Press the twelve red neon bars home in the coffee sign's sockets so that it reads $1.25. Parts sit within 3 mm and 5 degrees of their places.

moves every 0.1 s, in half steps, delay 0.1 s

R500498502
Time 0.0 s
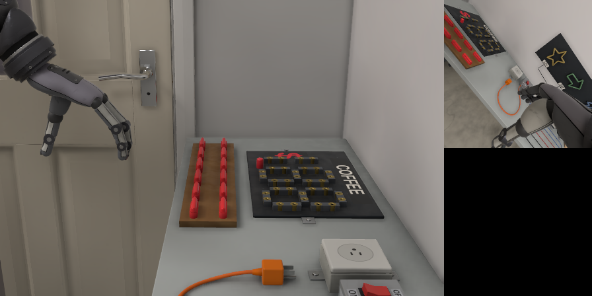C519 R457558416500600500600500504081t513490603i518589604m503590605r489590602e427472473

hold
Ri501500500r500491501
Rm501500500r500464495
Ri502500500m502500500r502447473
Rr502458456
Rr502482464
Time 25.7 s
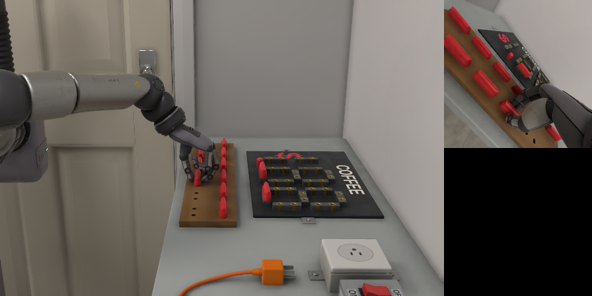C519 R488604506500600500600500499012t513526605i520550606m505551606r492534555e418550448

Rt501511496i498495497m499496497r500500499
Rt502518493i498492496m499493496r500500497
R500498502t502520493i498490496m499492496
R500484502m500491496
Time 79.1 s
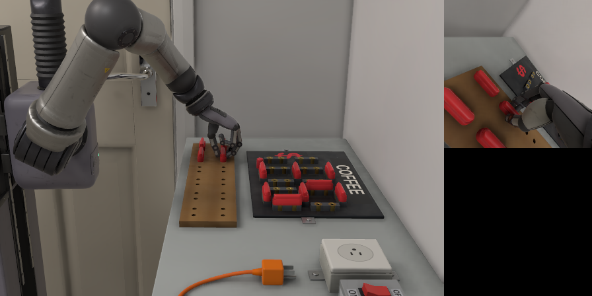C519 R502604541500600500600500499009t512527605i520548606m505549605r492534554e456525478

R500478502r500500498
R509456495500490498500r500500498
R522436484500472498500r500500498e488514436
R541436468500450500500e500536405
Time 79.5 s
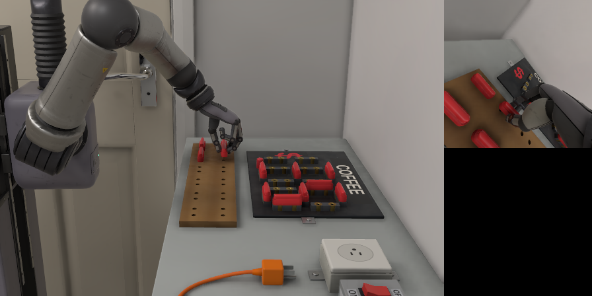C519 R502600541500600500600500502009t512527605i519548606m505549605r492534551e454524477

R563456450500432500500r500500498e513564389
R579478440500420500500
R585492434502416498500
R585498436502414496500r500501498
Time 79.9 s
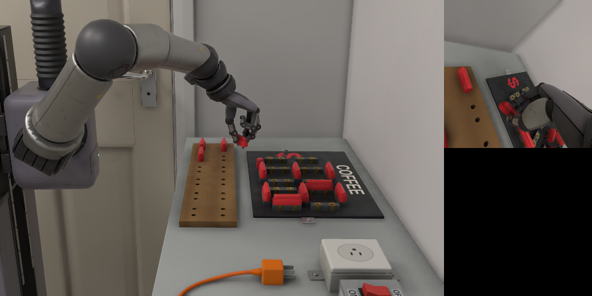C519 R513592533499600501591500541009t512527605i519548606m505549605r492534549e456533460

R581500436500414496500
R581500438500412496500
R581500438500412496500
R585500436500414496500r499501499
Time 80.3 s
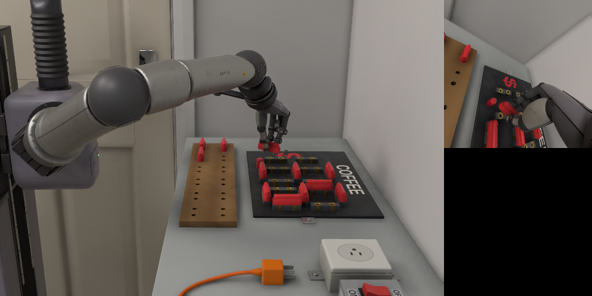C519 R527592522499600501560499580009t512527605i519548606m505549605r492535548e462549449

R589500433500414496500
R585504436502424498500
R576516444502440498500
R557528458502460498500
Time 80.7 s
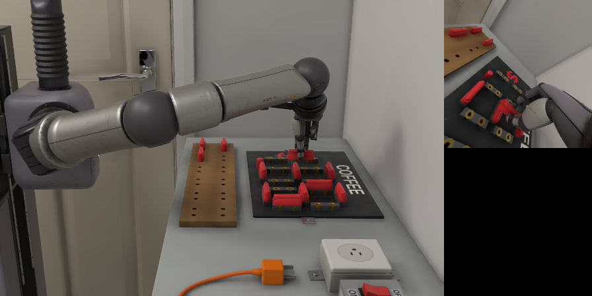C519 R542593511499600502516498599009t512527605i519548606m505549605r491536547e473559455

R533536475
R513534489
R502520496498498498500
hold
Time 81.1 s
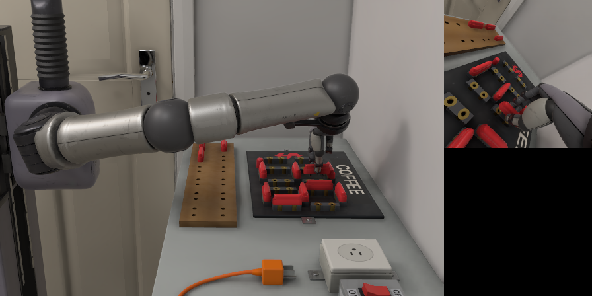C519 R548599506499600503503497600009t512527605i519548606m505549605r491536547e479564464

R498500502
hold
hold
R498502504500504500500
R497508506t504526489i498484493m500489494r500501500e499510492
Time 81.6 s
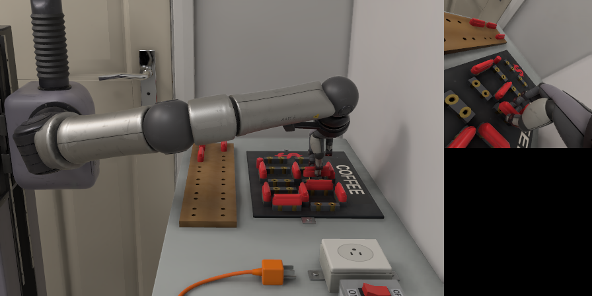C519 R548600506500600503503497600009t512527605i519548606m505549605r491536547e479565463

R498524504500504500500t504528488m500488494
R500538502t504528487
R500538500i494487494
R502532500
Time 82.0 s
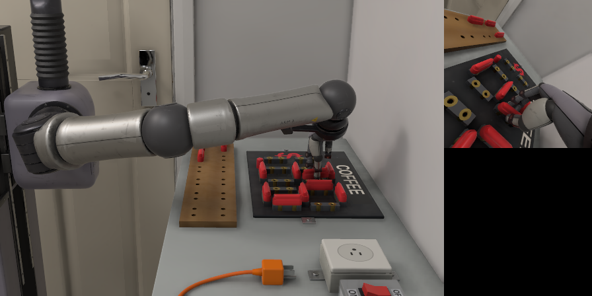C519 R548601507500600503505497600007t511527605i524545605m507548604r491537547e479566462

R502518500
R502506500
R502504500
hold
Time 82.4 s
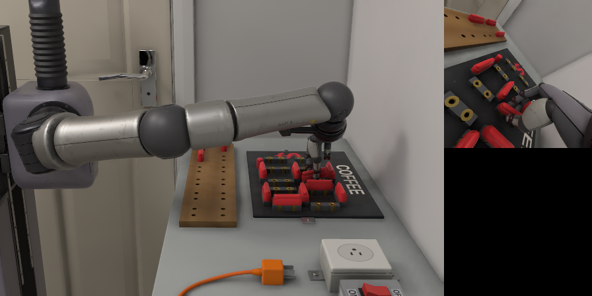C519 R547602507501600503506497600008t511526604i523545605m507548604r491537547e479566461

hold
hold
Rt504526490i494488495m498490496
Rt504525490i494489495
Rt503524491m498491496
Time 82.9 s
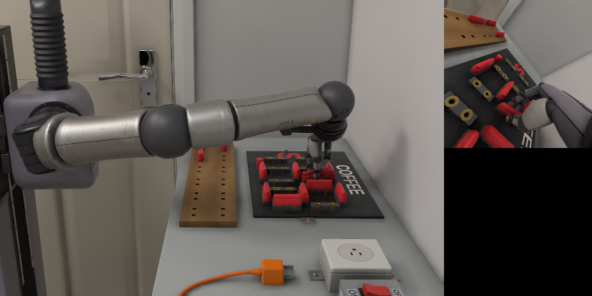C519 R548602506500600503506497600008t512526604i522546606m507548604r491537547e479566461

R500498504t502523492
R500492504t502522492
R502486502
R502482502i498488495
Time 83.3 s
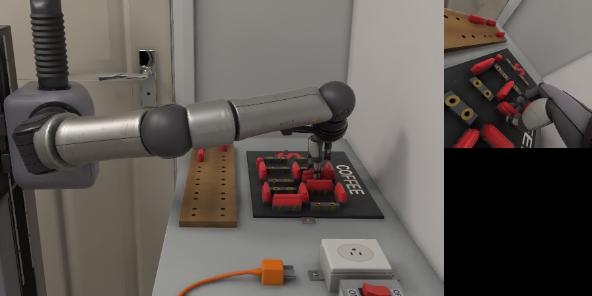C519 R548602506500600503505497600009t512526605i519547606m505548605r491537547e479566462

hold
Rt502521492
R498496502
hold
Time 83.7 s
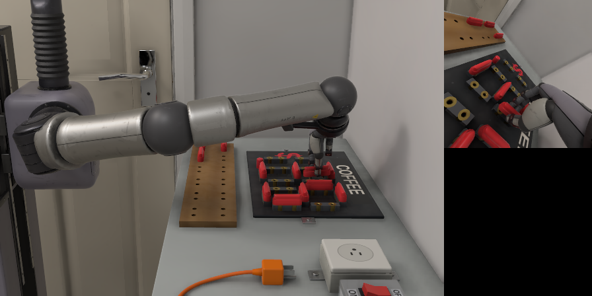C519 R548600506500600503505497600008t511527604i520547606m505548605r491537547e479565463

hold
R498500502498508502500
R498504502498512504500
R498514502498512504500t502520493i498489496
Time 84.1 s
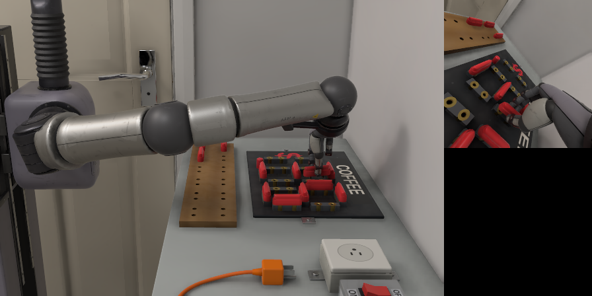C519 R548600506500600503506497600008t511527604i520547606m505548605r491537547e479565462

R500522502
R500520502
hold
R500514502
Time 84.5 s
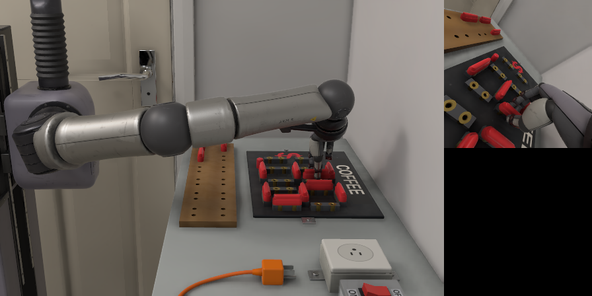C519 R548602506498600502512498599008t510526604i520547606m505548605r491537547e479565461

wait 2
R500514500t502524491i498488495m499489494
R500516500t504530486i497485493m499486492
R502526500t504531485m499485491
R502530502t504532485i495487494m498486492
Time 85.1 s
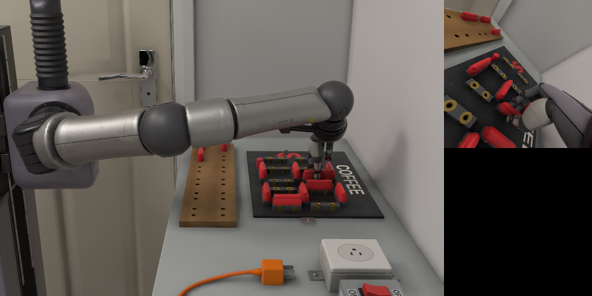C519 R548602506498600502512498599008t510526604i522546606m506548604r491537547e479566461

R500530502i493489495
R500522500
R498508500t506533484i494485493m496488494
R498494500
